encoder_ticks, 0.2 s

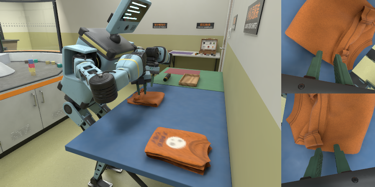R joints 114 43 -73 135 -88 89 -25, 365 -109 84, 1 24 -97, 89 43 12, 25. L joints 112 30 -72 131 89 -92 37, 355 46 83, 0 -24 -97, -89 -44 11, 25. Torso joints 318. Base. Camera 705 -1007 439, -34 87 -35, 93 36 0
3342,2538,1222,3584,1049,3058,1759,25,3319,2386,1232,3541,3056,1000,2466,25,318,0,0,2048

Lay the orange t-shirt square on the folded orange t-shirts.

3337,2534,1221,3578,1046,3056,1836,25,3317,2379,1228,3536,3050,1001,2384,25,318,0,0,2048
